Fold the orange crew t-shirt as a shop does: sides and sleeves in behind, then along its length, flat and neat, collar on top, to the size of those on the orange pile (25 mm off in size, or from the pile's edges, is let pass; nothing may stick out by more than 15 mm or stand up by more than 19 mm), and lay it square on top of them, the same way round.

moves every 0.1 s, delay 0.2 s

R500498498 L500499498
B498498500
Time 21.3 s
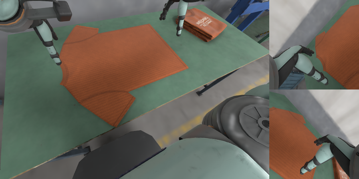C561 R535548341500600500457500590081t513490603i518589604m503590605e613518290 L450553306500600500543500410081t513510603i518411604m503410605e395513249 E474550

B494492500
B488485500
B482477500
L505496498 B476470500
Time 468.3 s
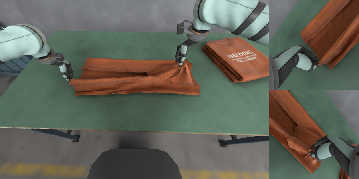C558 R548578329500585448500552585000t513537603i518548604m503548604e607535284 L422595322500590456500456410000t512465603i517454605m504454604e374539262 E500545

R500497478e508501493 L500498486500500500500
R500499477498500500500 L500499486
R500501476 L500501486
R500502475 L500502486501500500500
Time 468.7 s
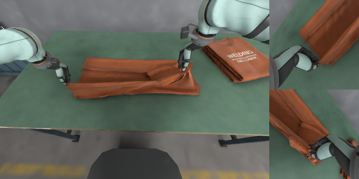C558 R548577319500585447500553585000t513537603i518548604m503548604e610534280 L422595316500590456500456410000t512465603i517454605m504454604e372537258 E500545

R500503475498500501500 L500503485
R500504475 L500503485
R500504476 L500504486
R500504477499500500500 L500505487
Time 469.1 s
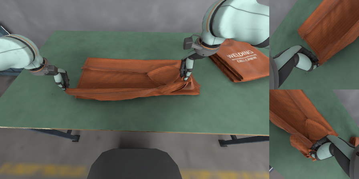C558 R548579308499584445500555584000t513537603i518548604m503548604e614533276 L422596310499590457500457410000t512465603i517454605m504454604e371536254 E500545

R500505479 L500504488
R500505481498500500500 L500504488
R500503483 L500503490
R500502486499500500500 L500503492
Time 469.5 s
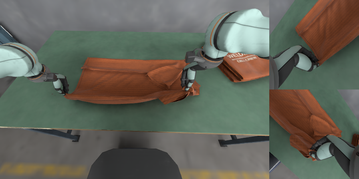C558 R548582299499583444500556583000t513537603i518548604m503548604e617532273 L422599304499590457500457410000t512465603i517454605m504454604e369535250 E500545

R500502490499500500500 L500502494501500500500
R500501494499500500500 L500500496
R500500496499500500500
R500499498
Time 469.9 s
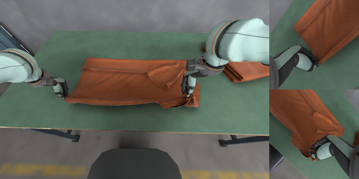C558 R548583295499582443500557582000t513537603i518548604m503548604e618532271 L422600302500591458500458409000t512465603i517454605m504454604e369534249 E500545

L501499499
hold
hold
hold
hold
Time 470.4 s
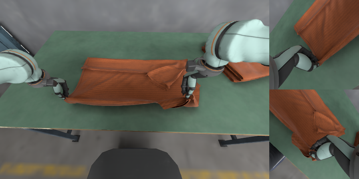C558 R548583294499582443500557582000t513537603i518548604m503548604e618532271 L422601302500591458500458409000t512465603i517454605m504454604e369534249 E500545

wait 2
R501498501 L500498500
R501498503501500500500 L500497501
R500497505 L500497503
R500497508 L500496505
R500497511501500500500 L500495507
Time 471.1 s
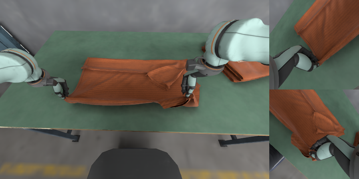C558 R548583296499582443500557582000t513537603i518548604m503548604e617532272 L422600303500590457500457410000t512465603i517454605m504454604e369534249 E500545

R500497513 L500495508
R501496515 L501495509
R501496515501499499500 L501495510
R500497515502499500500 L500495510
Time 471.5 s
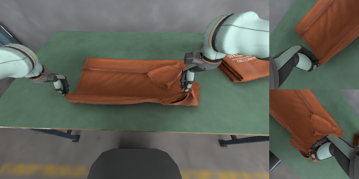C558 R548582303500583444500556583000t513537603i518548604m503548604e616533274 L422598308500590457500457410000t512465603i517454605m504454604e370535252 E500545

R500497516502500500500 L500496510
R500497516 L500497509
R501498515 L501497508
R501499514501500500500 L501498509
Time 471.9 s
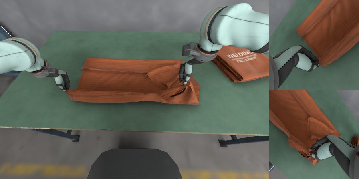C558 R548581309500584445500555584000t513537603i518548604m503548604e613533277 L422598312500590457500457410000t512465603i517454605m504454604e371537255 E500545

R500500514 L500499509
R500502515501500500500 L500500509500500500500
R500504516502500500500 L500501509
R501505516e492512509 L500502509499500500500
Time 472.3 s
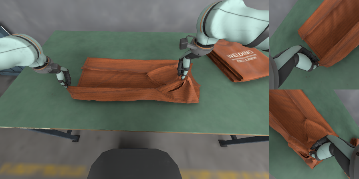C558 R548582316500584446500554584000t513537603i518548604m503548604e611535280 L422598316500590457500457410000t512465603i517454605m504454604e372539258 E500545

R500506516 L501502509
R501507517501500500500 L501502509
R501507516 L501503509500500500500
R500507515502500500500 L500503509
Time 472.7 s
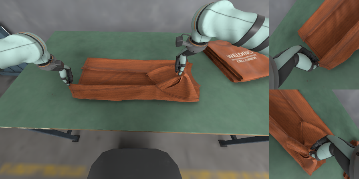C558 R548585324500584446500554584000t513537603i518548604m503548604e608539283 L422599321500590456499456410000t512465603i517454605m504454604e374541262 E500545

R500508514 L501503508499500500500
R500508512 L501503507
R500508511501500500500 L501503506
R500508510 L500503505
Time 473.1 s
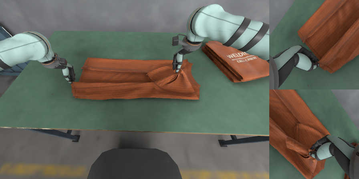C558 R548589331500585448500552585000t513537603i518548604m503548604e605543285 L422602325500589455499455411000t512465603i517454605m504454604e375543265 E500545

R501509509 L500503505500500500500
R501510509501500500500 L501504505
R500512509 L501505506
R500513509501500500500 L501506505500500500500
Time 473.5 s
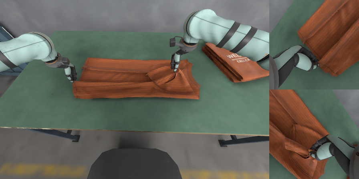C558 R548595337500586448500552586000t513537603i518548604m503548604e603546287 L422604328500589454499454411000t512465603i517454605m504454604e377545267 E500545

R500513508 L501506505
R501513507 L501506504500500500500
R501512507501500500500 L501506504
R500512506 L500505504
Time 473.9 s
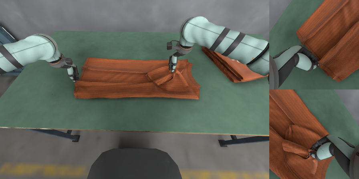C558 R548601340500586449500551586000t513537603i518548604m503548604e601550289 L423607330500589454499454411000t512465603i517454605m504454604e378548269 E500545

R500511505 L500505503
R501509504501500500500 L501504502499500500500
R501507504 L501503502
R500505502 L501502501
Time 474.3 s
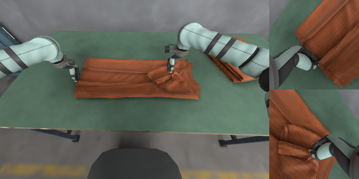C558 R548606343500586449500551586000t513537603i518548604m503548604e599554290 L423610332500588453499453412000t512465603i517454605m504454604e379550271 E500545

R500503500501500500500 L501501500
hold
hold
L500498499
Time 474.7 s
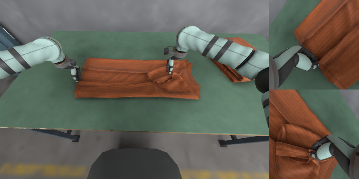C558 R548608344500587450500550587000t513537603i518548604m503548604e598555290 L423611333500588453499453412000t512465603i517454605m504454604e380550271 E500545

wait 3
R500498500t501509497i499493498 Lt502489496i500508497
Rt500502499i499497499m500501500 Lt501496499i500503499m500499501
Rt500493501i500502501m500503501 Lt501504501i501498500m499496501
Rt500491501i500503501m500504501 Lt500507501i501496500m499495501
Rt500490501i500504501m500503501 Lt500507501i501495501
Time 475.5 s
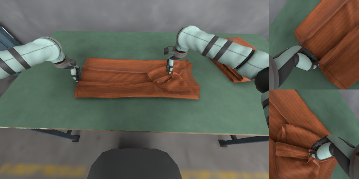C558 R548608344500587450500550587000t513536603i518548604m503548604e598555290 L423611333500588453499453412000t512466603i517454605m504453604e380550271 E500545

Rt500494501 Lt500505501i500496501
R501499500t500495500i500503500m500503500 Lt500504500i500496500m500497500
R501499501t500498500 L500498501i500498500
R500499502t500496500i500504500m500504500 Lt500504500i500496500m500496500
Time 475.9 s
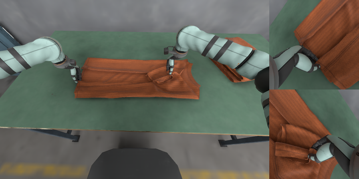C558 R548608344500587450500550587013t513526604i518552605m503552605e598555290 L423611333500588453499453412011t512473604i518448605m503449605e380550271 E500545

R500498502 L501499501
R500498502t500495500i500505500m500505500 L501499501t500505500i500495500m500495500
R500498502 L500498502
R501498502t500495500i500505500m500505500 L500498502t500505500i500496500m500495500
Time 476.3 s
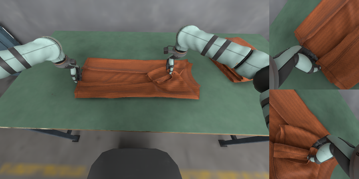C558 R548608346500587450500550587020t513523604i518555605m503555605e597555290 L423611333500588453499453412018t512476604i518445605m503445605e380551272 E500545

R501499502 Lt500504500i500496500
R500499501i500502500 L501498500
R500498501 L500498500
L500498500
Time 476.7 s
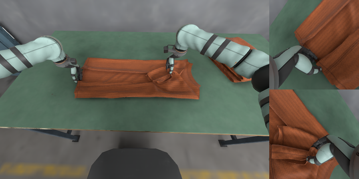C558 R548608347500587450500550587029t513519604i518560605m503560605e596555291 L423611334500588453499453412028t512481604i518440605m503440605e381551273 E500545

R500498500 L500498500
R500498502 L499498501
R501497504 L497497502
R501495506 L494496503
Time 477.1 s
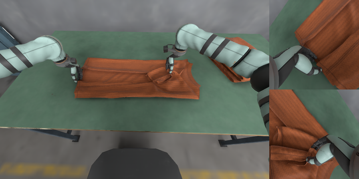C558 R548608348500587450500550587030t512518604i518560605m503561605e595555291 L422611335500588453499453412030t512482604i518439605m503440605e381551273 E500545

R500493509 L490494504
R500491510 L489493504
R500490510 L489492504
R500489508 L491490502501500500500
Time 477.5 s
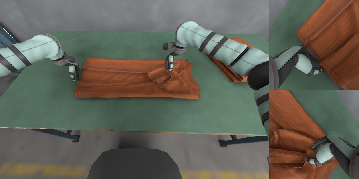C558 R548606351500587450500550587030t512518604i518560605m503561605e592554293 L419610337500588453499453412030t512482604i518439605m503440605e381550273 E500545

R500489505 L494488500502500500500
R501488502501500500500 L496485500503500500500
R501486498504500500500 L496481500504500501500
R501484495506500500500 L496479499504500501500
